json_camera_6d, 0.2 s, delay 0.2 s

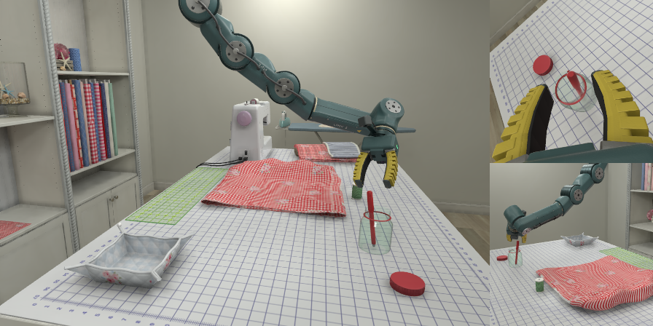R 307 48 808, -36 79 -51, -80 2 60, 50. Base. Camera 392, 0 -97 -24
{"arm": {"position": [0.307, 0.048, 0.808], "rotation": [-0.483, -0.618, -0.621, -0.800, 0.023, 0.599], "gripper": 0.050}, "base": [0.000, 0.000, 0.000]}

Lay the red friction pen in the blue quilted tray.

{"arm": {"position": [0.291, 0.086, 0.788], "rotation": [-0.476, -0.633, -0.611, -0.802, 0.027, 0.597], "gripper": 0.050}, "base": [0.000, 0.000, 0.000]}
